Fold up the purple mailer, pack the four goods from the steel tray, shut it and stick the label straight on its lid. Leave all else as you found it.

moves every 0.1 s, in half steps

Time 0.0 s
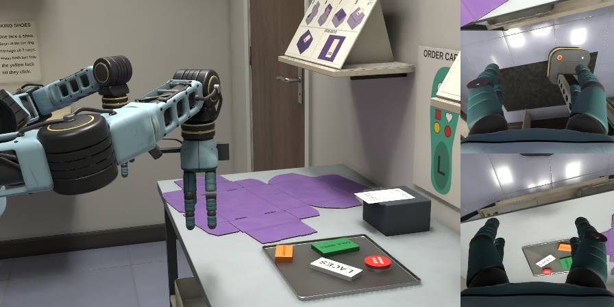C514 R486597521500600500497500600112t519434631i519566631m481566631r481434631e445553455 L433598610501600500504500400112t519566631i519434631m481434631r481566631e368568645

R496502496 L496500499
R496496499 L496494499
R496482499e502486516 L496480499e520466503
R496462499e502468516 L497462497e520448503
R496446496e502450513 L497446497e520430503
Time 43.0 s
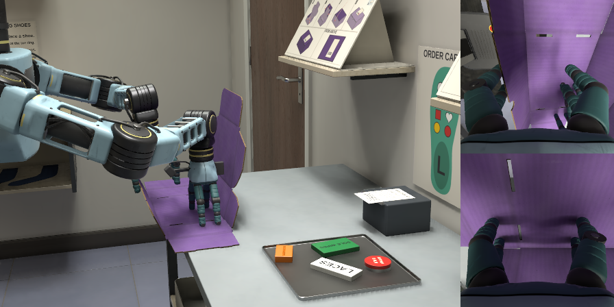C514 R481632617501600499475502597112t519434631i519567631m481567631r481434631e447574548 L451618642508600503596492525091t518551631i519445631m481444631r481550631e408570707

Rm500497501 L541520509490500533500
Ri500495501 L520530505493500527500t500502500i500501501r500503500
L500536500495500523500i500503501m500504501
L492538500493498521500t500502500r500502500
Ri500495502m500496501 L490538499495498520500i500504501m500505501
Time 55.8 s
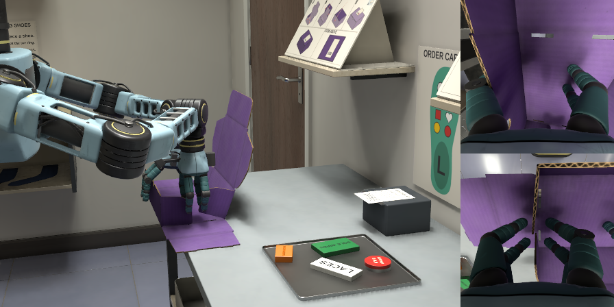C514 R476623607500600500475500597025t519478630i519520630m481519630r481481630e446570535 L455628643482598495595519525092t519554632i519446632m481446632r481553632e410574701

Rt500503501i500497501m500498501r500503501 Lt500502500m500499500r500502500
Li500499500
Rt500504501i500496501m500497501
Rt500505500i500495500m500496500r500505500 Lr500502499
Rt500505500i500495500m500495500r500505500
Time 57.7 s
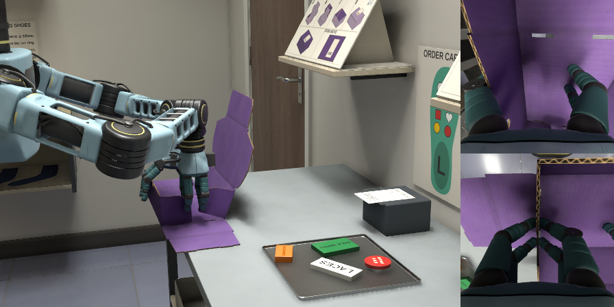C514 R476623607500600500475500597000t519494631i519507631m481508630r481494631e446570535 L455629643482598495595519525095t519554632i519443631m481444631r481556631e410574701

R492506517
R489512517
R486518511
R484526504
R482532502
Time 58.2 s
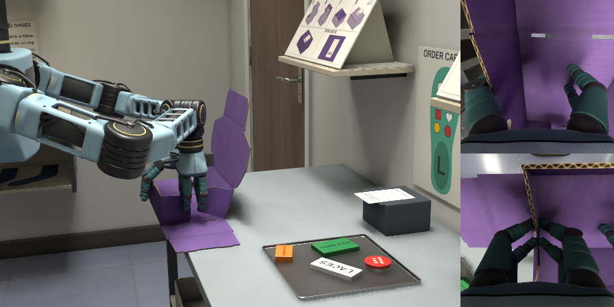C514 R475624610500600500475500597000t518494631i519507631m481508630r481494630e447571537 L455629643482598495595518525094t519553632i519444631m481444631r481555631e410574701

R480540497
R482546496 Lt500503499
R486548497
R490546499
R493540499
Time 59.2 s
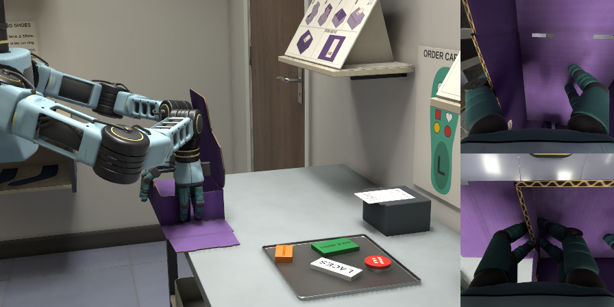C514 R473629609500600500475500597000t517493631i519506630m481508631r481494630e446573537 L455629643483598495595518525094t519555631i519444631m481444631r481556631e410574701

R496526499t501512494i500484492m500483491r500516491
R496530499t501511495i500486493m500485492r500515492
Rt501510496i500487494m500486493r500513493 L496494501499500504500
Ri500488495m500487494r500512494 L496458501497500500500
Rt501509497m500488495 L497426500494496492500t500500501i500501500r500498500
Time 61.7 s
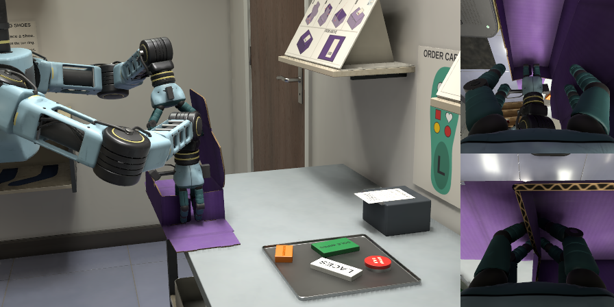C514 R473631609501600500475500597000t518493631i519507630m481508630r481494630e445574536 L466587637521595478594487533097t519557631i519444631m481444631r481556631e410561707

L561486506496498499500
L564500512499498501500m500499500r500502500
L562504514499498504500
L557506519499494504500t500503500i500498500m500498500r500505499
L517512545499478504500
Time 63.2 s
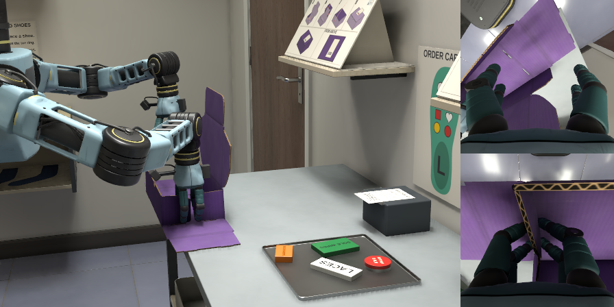C514 R473631609501600500475500597000t518493631i519507630m481508630r481494630e445574536 L459603682508600497538500592112t519564631i519436631m481436631r481568630e391563725

L485572572509432514500t500502500i500498500r500498501
L495574562507432510500t500501500i500499500r500498501
L498576557507430507500t500501500i500499500m500499500
L499576555507430507500t500501500i500499500
L498574554507434504500
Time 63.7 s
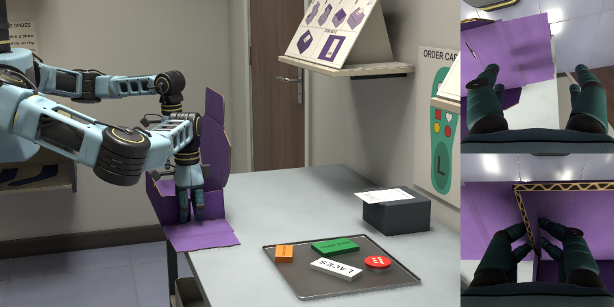C514 R473631609501600500475500597000t518493631i519507630m481508630r481494630e445574536 L457618694501600503491497600112t519566631i519434631m481434631r481566631e386567726

L499552538506452503500r500501500
L499530521
hold
hold
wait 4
L499502496
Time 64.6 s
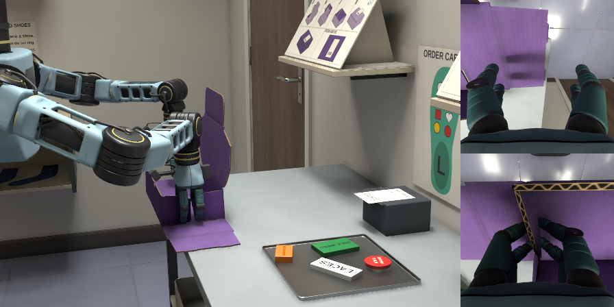C514 R473631609501600500475500597000t518493631i519507630m481508630r481494630e445574536 L457623699499600505475495597112t519566631i519434631m481434631r481567631e385569726

hold
hold
hold
L519518518
L540532536
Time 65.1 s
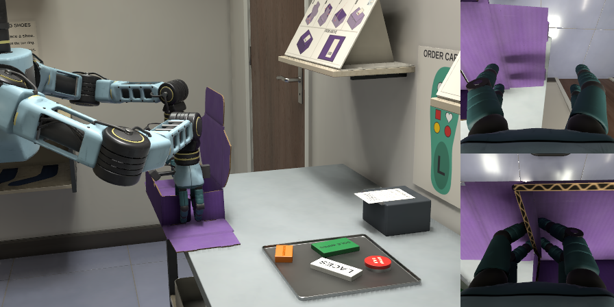C514 R473631609501600500475500597000t518493631i519507630m481508630r481494630e445574536 L459624700499600505475495597112t519566631i519434631m481434631r481567631e386569726

L564532543
L581522537501502499500
L592508529501502496500
L593502516
L578500484503500494500
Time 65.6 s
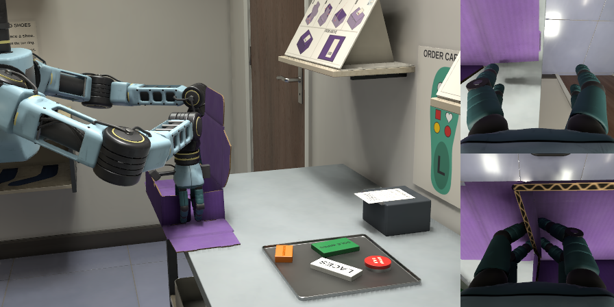C514 R473631609501600500475500597000t518493631i519507630m481508630r481494630e445574536 L474627706499600505476495597112t519566631i519434631m481434631r481567631e396570719

L555500450503500491500
L512506436504500487500
L473510439504500484500
L440512450505500483500
L427506451503500483500
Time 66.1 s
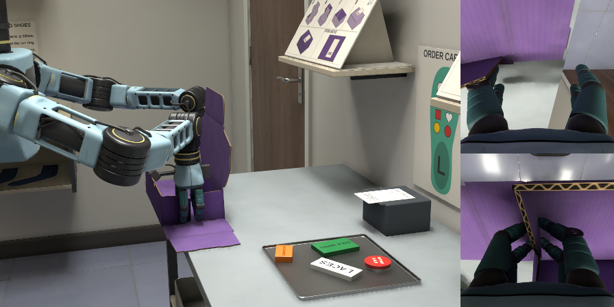C514 R473631609501600500475500597000t518493631i519507630m481508630r481494630e445574536 L475629696509599508475494597112t519566631i519434631m481434631r481567631e398571717

L427504446501500487500
L434502438
L453504428499500504500
L472504420497500511500
L491504412496500516500
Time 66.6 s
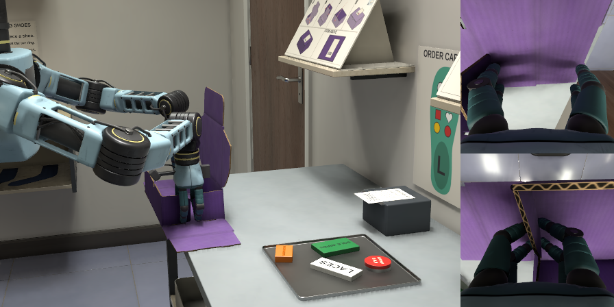C514 R473631609501600500475500597000t518493631i519507630m481508630r481494630e445574536 L465629683510599508475495597112t519566631i519437632m481434631r481567631e392574720

L505504409497500514500
L520504411497502511500i500494498m500496499
L532504411i500487496m500489497
R497522500 L529504430m500484495
Li500498499m500485495
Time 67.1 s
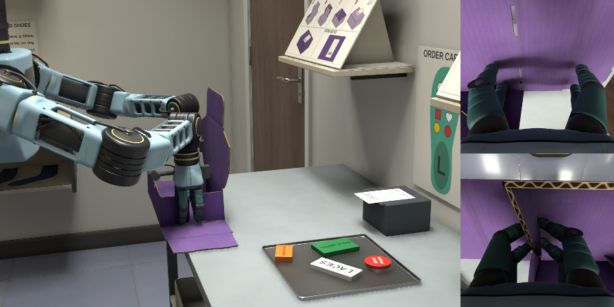C514 R473631609500600500475500597000t519493631i519507630m481508630r481494630e445574536 L470629668504600507476494597112t519566631i519432631m481435632r481567631e403576709

L507502490i500501500m500489496
Lm500493497
hold
Lm500498499
Lm500500499
Lm500501500
L500502503m500502501
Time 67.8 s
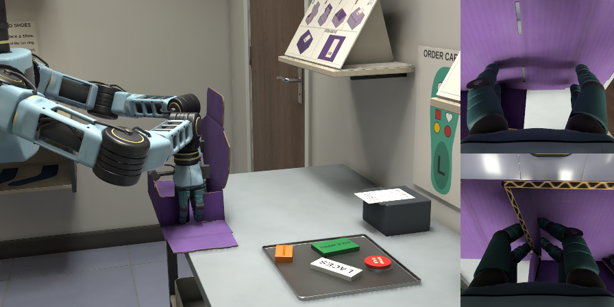C514 R473631609501600500475500597000t519492631i519507630m481508630r481494630e445574536 L470629667504600507476494597112t519566631i519434631m481429629r481567631e404576708

Lm500503501
L499504504m500504501
Lm500504501
Lm500503501
L499502501m500503501
hold
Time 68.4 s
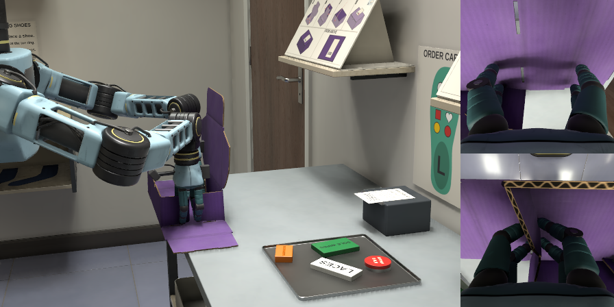C514 R473631609500600500475500597000t519492631i519507630m481508630r481494630e445574536 L470629668504600507476495597112t519566631i519434631m481433630r481567631e404576708

L492502520m500502501
L478502551500500497500
L467500585500502494500m500501501
L463498606501502490500
L452496607m500500501
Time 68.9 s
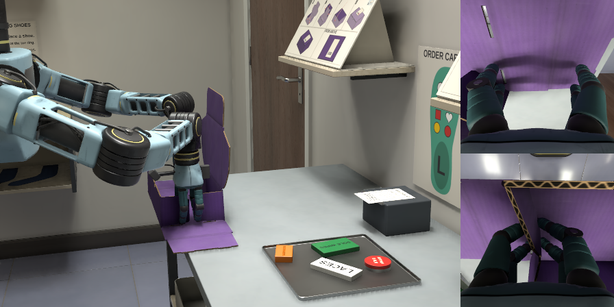C514 R473631609500600500475500597000t519492631i519507630m481508630r481494630e445574536 L467629676506600507476495597112t519566631i519434631m481435631r481567631e396575716

L429496593501500501500m500499500
L403496576499500510500
L388498566499500516500e426474550
L380498551496500516500
L377500531497500514500
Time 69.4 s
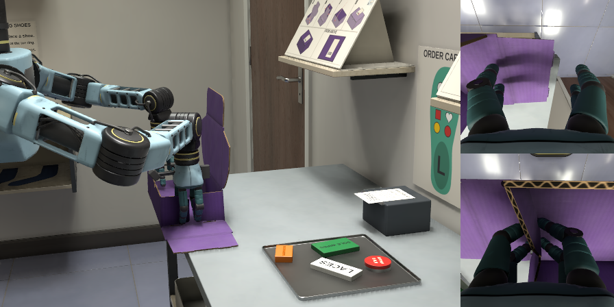C514 R473631609500600500475500597000t519492631i519507630m481508630r481494630e445574536 L448628694504600506477495597112t519566631i519434631m481434631r481567631e378570729

L373502507
L370504490
L391504466
L432502438
L485506429
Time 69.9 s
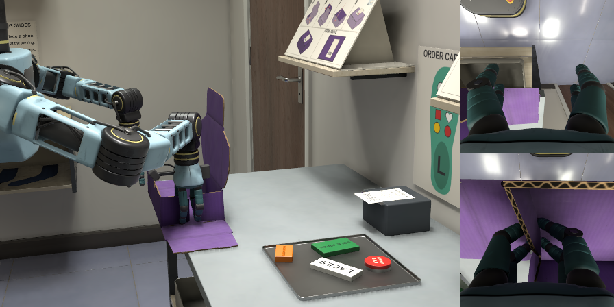C514 R473631609501600500475501597000t519492631i519507630m481508630r481494630e445574536 L425628691500600506477495597112t519566631i519434631m481434631r481567631e363564734

L533514446
L566516470
L582514488
L588508488
L588504482
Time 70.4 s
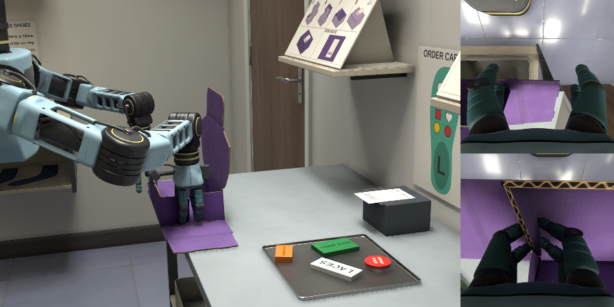C514 R473631609501600500475501597000t519492631i519507630m481508630r481494630e445574536 L436630684499600505477495597112t519566631i519434631m481434632r481567631e376572729

L583502467e586518452
L572500450m500499499
L559500434
L543502422
L527502415m500496498
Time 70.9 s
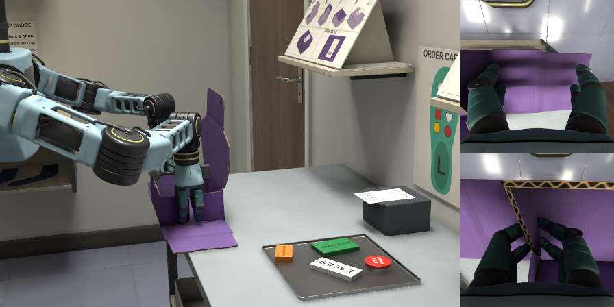C514 R473631609501600499475501597000t519492631i519507630m481508630r481494630e445574536 L451629675499600506477494597111t519566631i519439633m481438632r481567631e391575720

L510502407m500495498
L501502419i500489497m500498500
Li500490497
L496502479i500493497
Lm500501500
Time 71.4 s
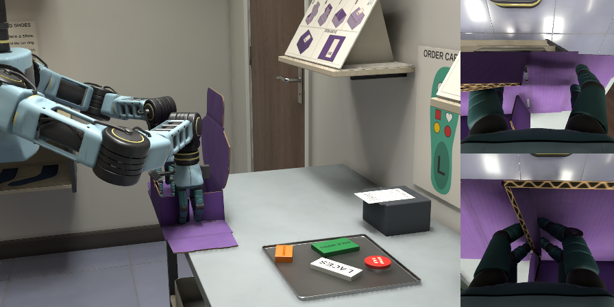C514 R473631609500600500475500597000t519492631i519507630m481508630r481494630e445574536 L452629662499600506477494597112t519566631i519432631m481433631r481567631e398578713

hold
Li500499499
Li500501500
hold
Rt500510496i500487494m500487494r500512494 L500502506i500501501
Rt500513494i500483491m500483491r500517491 L502502535i500501501
Ri500482491m500482491 L501502571500502500500i500502501
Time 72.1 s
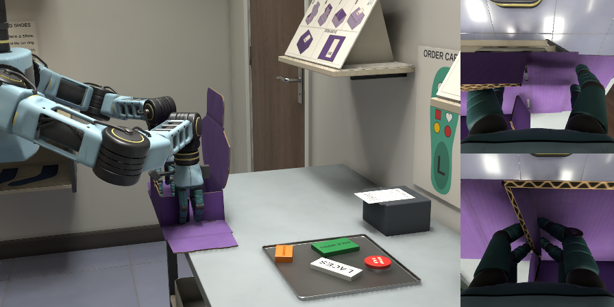C514 R473631609500600500475500597000t519493631i519507630m481508630r481494630e445574536 L452629663499600505477495597112t519566631i519432630m481434631r481567631e397577714

Rr500517491 L492502599
Rt500513494 L487500610i500502501
L500500609
R496518499 L517504597
R496512496 L522512569
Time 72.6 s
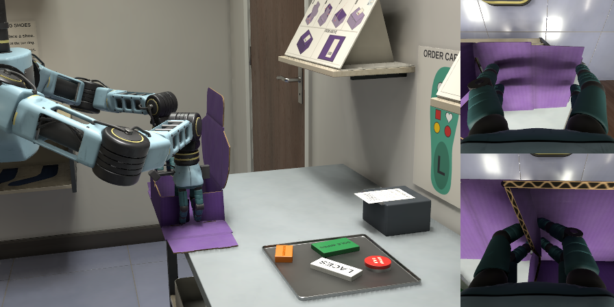C514 R473631609501600500475500597000t519493630i519506630m481508630r481494630e445574536 L452629683499600505478495597112t519566631i519434631m481434631r481567631e387574723

R497504492501504501500 L516518538
R497494489500506500500 L504518513
R497488486500506500500
R497488489
Lm500501501
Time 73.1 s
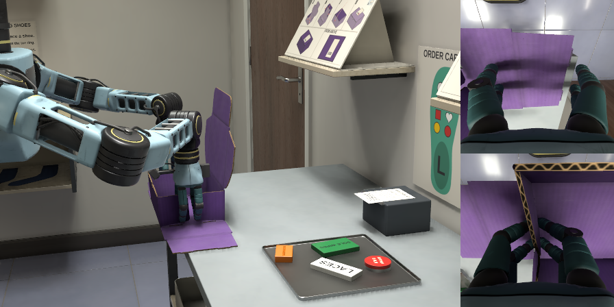C514 R473630607500600500478500597000t519493630i519507630m481508630r481494630e445573534 L454631688499600504478496598112t519566631i519433631m481433630r481567631e386573724

R497504497 Li500502500
R497512500 L494500503
R497520500 L476472521m500502501
R497522500 L455444543500498500500i500503501
L434438556491496497500i500501501
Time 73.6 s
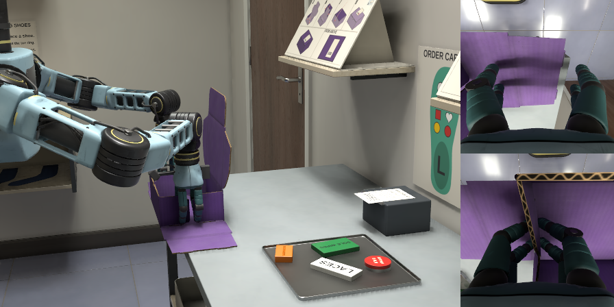C514 R473631607500600500478500597000t518493630i519507630m481508630r481494630e445574534 L452628690499600504478495597112t519566631i519434631m481434631r481567631e383571726

R497514497 L421456557479494493500m500500499
L414484553466490492500m500499500
L411504550459488491500m500499500
L414516548453486491500
L420522545452486489500
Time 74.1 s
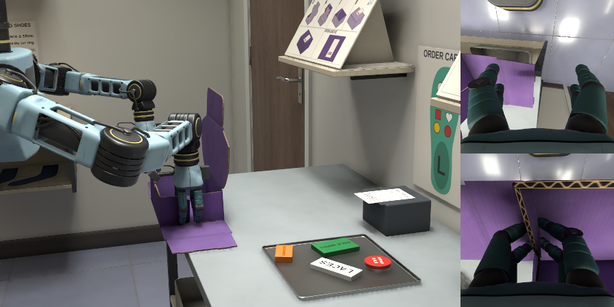C514 R473631607500600500478500598000t518493630i519507630m481508630r481494630e445574534 L435623700506598483472518595112t519566631i519434631m481433631r481567631e358560735

L440532542452488486500
L461544540452490483500
L479554538453490482500
L488560538453490482500
L490564535453490482500
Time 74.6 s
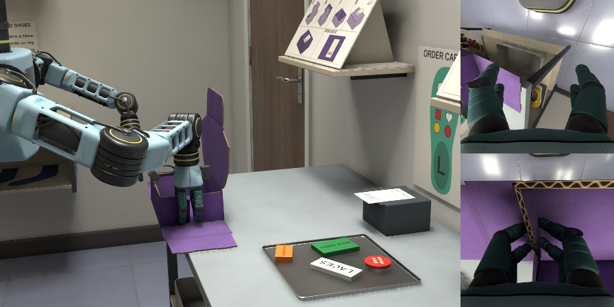C514 R473631607500600500478500598000t518493630i519507630m481508630r481494630e445574534 L427632708518586452470551581112t519566631i519434631m481434631r481567631e345552736

L495566531453492482500
L502576518455494481500
L509584503453496479500
L513592493453498479500
L514590489456500479500
